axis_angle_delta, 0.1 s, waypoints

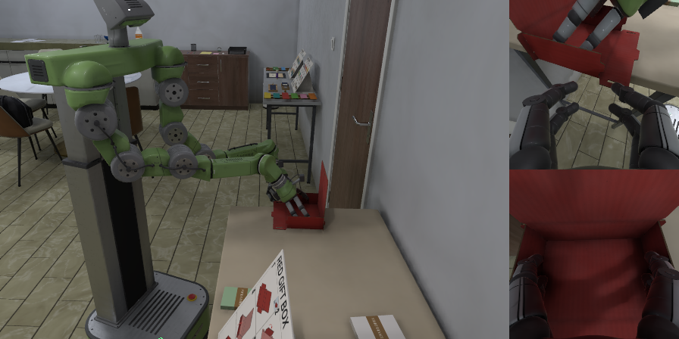R 624 223 21, 62 20 -76, 31 -95 0, 126, tips 18 -81 142, 18 81 143, -18 82 142, -18 -83 142. L 509 325 1, 52 -64 -57, -77 -63 0, 48, tips 18 32 147, 18 -32 147, -18 -31 147, -18 32 146. Base. Camera 892 -1009 773, -33 85 -42, 93 37 1

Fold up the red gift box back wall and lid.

right position: -0.1 -0.3 -1.8; rotation: 0.09 0.95 -0.30 0.8; thumb: 0.0 -0.1 0.0; index: 0.0 0.0 0.0; middle: 0.0 -2.3 0.8; ring: 0.0 2.0 0.8
left position: 0.0 0.0 -0.1; rotation: 0.05 -0.94 0.34 0.4; gripper: 4.9; thumb: 0.0 0.0 0.0; index: 0.0 -0.1 0.0; middle: 0.0 0.0 0.0; ring: 0.0 0.0 0.0
base: 0.0 0.0 0.1
